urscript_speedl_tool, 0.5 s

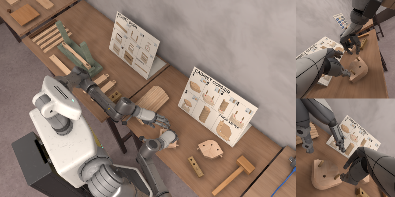R -21 1478 627, 18 97 16, 72 -24 65, 8, tips 16 34 134, 17 68 136, 7 47 80, -11 44 71. L -112 1461 707, 24 97 -5, -95 24 20, 77, tips 17 -45 136, 27 -139 121, 6 -139 130, -13 -130 126. Camera 1572, -9 85 52, 99 10 0

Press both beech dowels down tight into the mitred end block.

speedl(in_tool([0.000, 0.000, 0.000, 0.00, 0.00, 0.00]), a=5) # right
rq_move(236) # right
set_thumb([0.000, 0.000, 0.000]) # right
set_index([0.000, 0.000, 0.000]) # right
set_middle([0.000, 0.000, 0.000]) # right
set_ring([0.000, 0.000, 0.000]) # right
speedl(in_tool([0.000, 0.000, 0.000, 0.00, 0.00, 0.00]), a=5) # left
rq_move(179) # left
set_thumb([0.007, -0.022, -0.028]) # left
set_index([-0.013, 0.046, 0.031]) # left
set_middle([-0.002, 0.034, 0.014]) # left
set_ring([-0.007, -0.002, -0.003]) # left
